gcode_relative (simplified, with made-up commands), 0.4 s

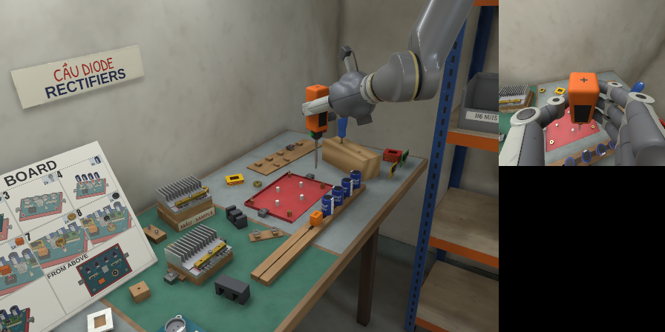R 701 82 272, 88 -20 -42, -22 -98 -1, 36, tips 0 -30 176, 30 29 178, 0 29 178, -30 29 178. Base. Camera 149 807 570, 67 -59 -44, -69 -73 -7

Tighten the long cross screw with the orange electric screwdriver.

G91 G1 X-1.6 Y92.6 Z-3.0 A-0.1 B0.1 C1.6 S21.0
